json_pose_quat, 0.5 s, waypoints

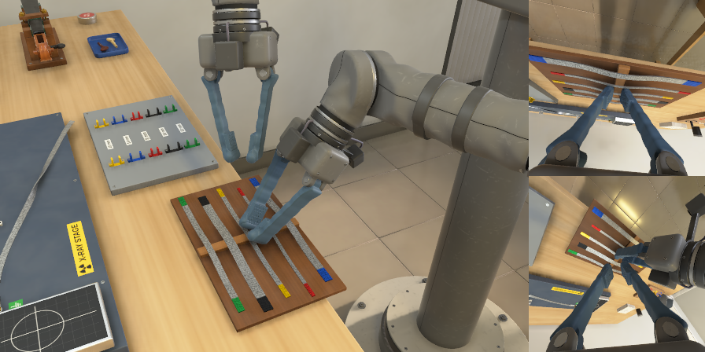R 604 -22 119, 17 34 -92, -68 72 14, 16. L 616 34 24, 62 -7 -78, 11 99 0, 15. Camera 888 508 520, -41 -69 -59, -86 52 0
{"right": {"position": [0.604, -0.022, 0.119], "rotation": [0.142, -0.349, 0.917, 0.132], "gripper": 0.016}, "left": {"position": [0.616, 0.034, 0.024], "rotation": [0.327, 0.054, 0.943, -0.019], "gripper": 0.015}}

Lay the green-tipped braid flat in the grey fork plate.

{"right": {"position": [0.686, 0.048, 0.069], "rotation": [0.224, -0.607, 0.737, 0.197]}, "left": {"position": [0.616, 0.034, 0.023], "rotation": [0.326, 0.053, 0.944, -0.019], "gripper": 0.005}}
